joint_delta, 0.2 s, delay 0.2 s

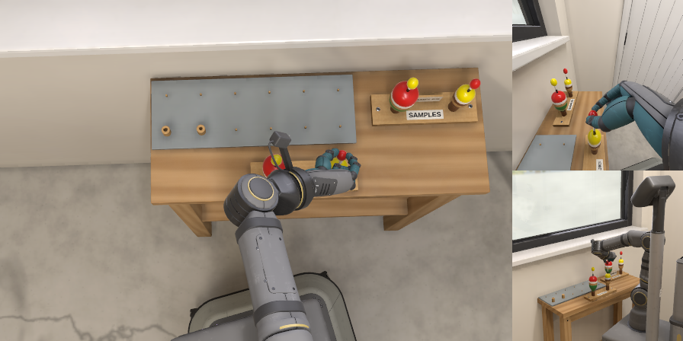R joints -6 -13 -9 126 119 -70 -19, 384 -187 191, 56 -40 -73, -58 -82 0, 3, tips 12 28 104, 13 51 105, 6 37 54. Torso joints 443. Camera 187 6 1318, 18 -5 -98, -27 -96 -1

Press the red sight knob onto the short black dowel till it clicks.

R501489498508500500492497t501507498i501494498m500500500
